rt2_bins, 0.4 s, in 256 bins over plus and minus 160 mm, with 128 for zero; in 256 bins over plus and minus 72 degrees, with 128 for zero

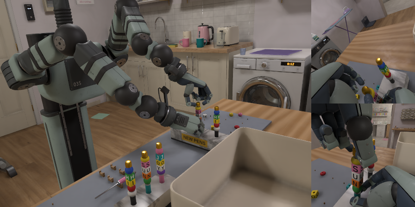R 605 106 66, -5 74 -67, 100 8 1, 2, tips 13 27 104, 14 48 106, 6 37 57, -8 35 50. L 605 111 141, 22 -14 -97, -53 -85 0, 11, tips 14 -22 90, 14 -56 91, 5 -36 62, -8 -34 55. Base. Camera 1003 -510 410, -65 69 -32, 74 67 -8

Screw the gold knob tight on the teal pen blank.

0 128 128 128 128 128 128 255 128 128 128 128 128 128 128 128 128 128 128 128 128 127 128 128 128 128 216 128 129 129 128 127 128 128 128 128 128 128 128 128 128 128
